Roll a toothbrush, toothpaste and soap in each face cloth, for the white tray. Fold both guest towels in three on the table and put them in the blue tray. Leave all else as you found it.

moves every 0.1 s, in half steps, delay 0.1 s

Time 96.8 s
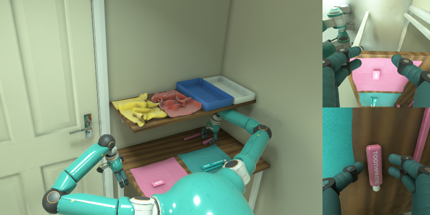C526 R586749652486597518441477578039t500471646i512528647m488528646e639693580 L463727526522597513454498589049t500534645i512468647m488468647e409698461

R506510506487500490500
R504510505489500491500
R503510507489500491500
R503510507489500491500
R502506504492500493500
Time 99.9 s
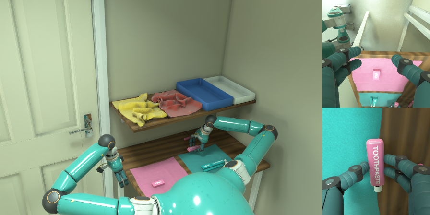C526 R559746621471593525453464581021t500481645i512519646m488520646e644690576 L463727526522597513454498589049t500534645i512468647m488468647e409699461

R441498439495502504500
R442500437493502503500
R441500439492502505500
R439500438492502505500
R443500436493502503500
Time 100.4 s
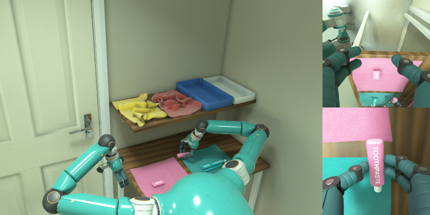C526 R543746604468593520457467584021t500481645i512519646m488520646e636693583 L463727526522597513454498589049t500534645i512468647m488468647e409699462

R455502424491502495500
R464506411487502487500e434506533
R471508404486500485500
R472506402486500485500
R472508402485500482500
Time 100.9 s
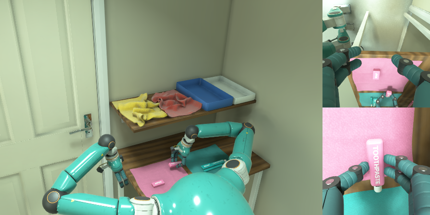C526 R531747582474596512457477587021t500481645i512519646m488520646e619696592 L463727526522597513454498589049t500534645i512468647m488468647e409699461

R474508407485502482500
R479510434491502483500
R485512463499500483500
R488512477500498481500
R491510480500498484500
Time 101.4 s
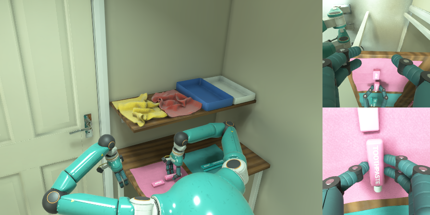C526 R526749563488599504456491589021t500481645i512519646m488520646e596698597 L462727526522597513454498589049t500534645i512468647m488468647e409699461

R493506489501500491500
hold
hold
hold
R500502500
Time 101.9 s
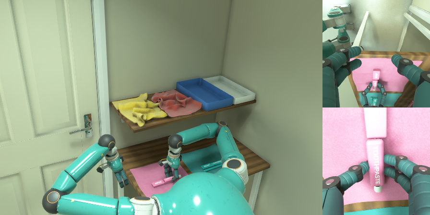C526 R524751560497600505455495589021t500481645i512519646m488520646e589698597 L463727526522597513454498589049t500534645i512468647m488468647e409699461

R500504500
hold
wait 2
Rt500504499i500497499m500497499
Rt500501500i500499500m500499500
Rt500498500i500502500m500501500
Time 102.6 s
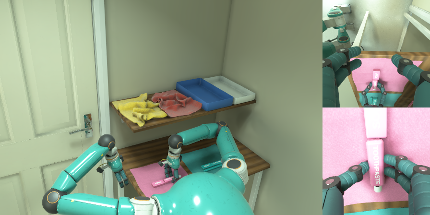C526 R524752560497600505455495589022t500481645i512519646m488520646e589699597 L463727526522597513454498589049t500534645i512468647m488468647e409699461

Rt500497500i500503500m500503500
Ri500503500m500503500
Rt500498500
Rt500498500
Rt500498500i500501500
hold
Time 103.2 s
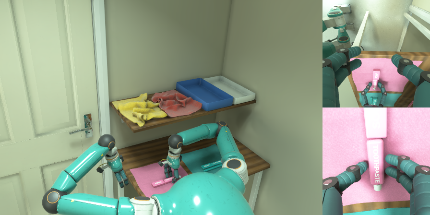C526 R524752560497600505455495589030t500476646i512523647m488523646e589699597 L463727526522597513454498589049t500534645i512468647m488468647e409699461

Rm500501500
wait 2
R505488503493500512500
R512476507486500527500
R519476511486500531500
R518480513490500529500
R514484511491502527500
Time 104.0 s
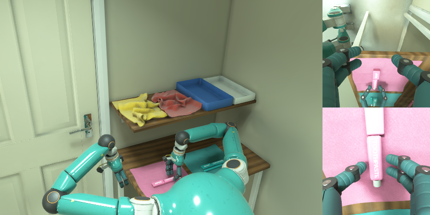C526 R526748561482598497456494589031t500475646i512524647m488524646e602699596 L463727526522597513454498589049t500534645i512468647m488468647e409699461

R513486517494502526500
R513492545503502518500
R512498574514502508500e550486479
R510502589519502504500
R508502591521504503500
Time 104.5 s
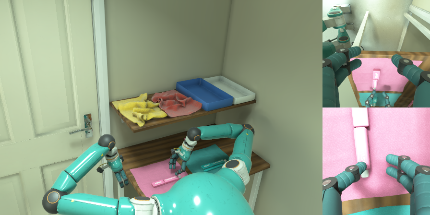C526 R529745568465593497458488590031t500475646i512524647m488524646e622697591 L463727526522597513454498589049t500534645i512468647m488468647e409699461

R510502589521504503500
R511502588520504502500
R517502585514502499500
R525502580510498494500
R529502576509498493500
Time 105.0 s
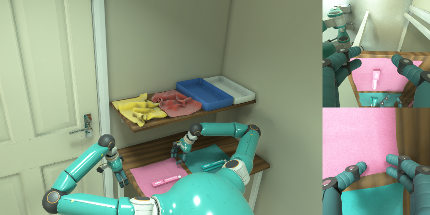C526 R533746595463592514461470587031t500475646i512524647m488524646e629697588 L463727526522597513454498589049t500534645i512468647m488468647e409699461

R529502573507498492500
R529502576507498492500
R529502576507498492500
R529502576507498492500
R528500575509498493500
